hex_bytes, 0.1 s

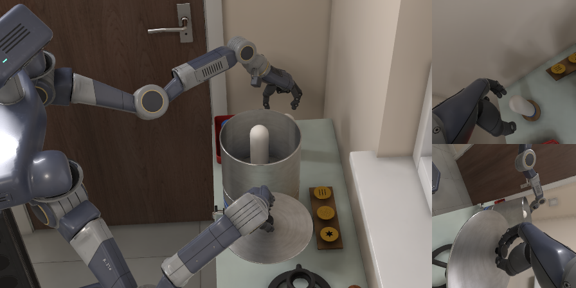R 53 1268 1056, 47 87 17, -34 0 94, 23, tips 15 27 124, 24 64 125, 6 66 124, -10 43 56, -22 41 51. L 123 1377 1593, -1 100 1, -100 -1 -10, 63, tips 15 -8 125, 24 -86 125, 6 -86 125, -10 -40 66, -21 -40 59. Base. Camera 1569, -4 69 72, 100 5 0

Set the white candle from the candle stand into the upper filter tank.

800800800800800800E818008008008008008008008008008008008008008008008047ED7FE80681080B569800800800800800800800800800800800800800800800800800800
